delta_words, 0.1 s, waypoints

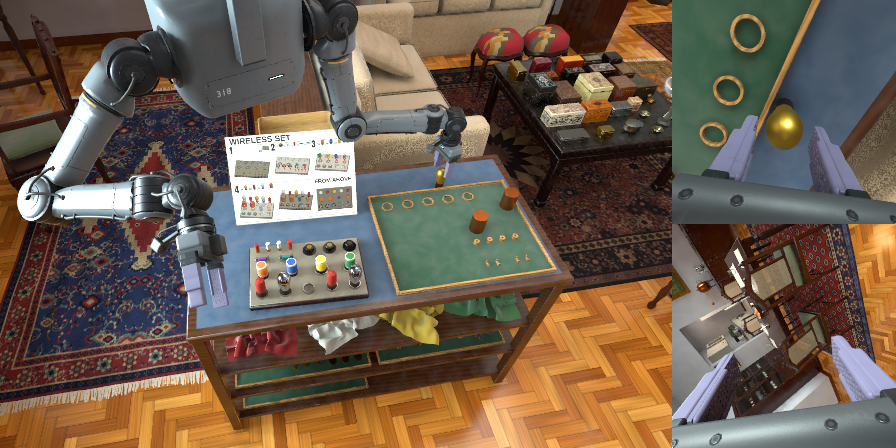R -229 735 461, 24 47 -85, 14 85 51, 94. L 387 1118 1252, 0 100 0, -42 0 91, 54. Base. Camera 2030, 0 75 66, 100 0 0

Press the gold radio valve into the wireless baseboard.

R up 1 L down 15 tipaway 0 B500500500
